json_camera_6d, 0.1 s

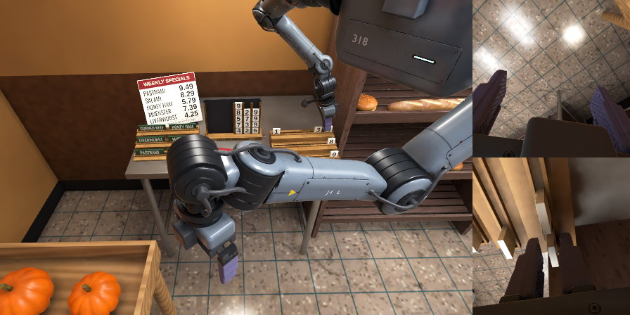R 403 -141 1276, 24 71 66, -5 -67 74, 21. L -48 168 508, 2 74 67, -65 -50 57, 94. Base. Camera 857, -2 -74 -68
{"right": {"position": [0.403, -0.141, 1.276], "rotation": [-0.970, 0.208, 0.125, -0.049, -0.672, 0.739], "gripper": 0.021}, "left": {"position": [-0.048, 0.168, 0.508], "rotation": [-0.759, 0.448, -0.472, -0.650, -0.505, 0.567], "gripper": 0.094}, "base": [0.000, 0.000, 0.000]}

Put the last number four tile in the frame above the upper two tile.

{"right": {"position": [0.403, -0.141, 1.276], "rotation": [-0.970, 0.208, 0.124, -0.050, -0.673, 0.738], "gripper": 0.000}, "left": {"position": [-0.048, 0.168, 0.508], "rotation": [-0.759, 0.448, -0.472, -0.650, -0.505, 0.567], "gripper": 0.094}, "base": [0.000, 0.000, 0.000]}
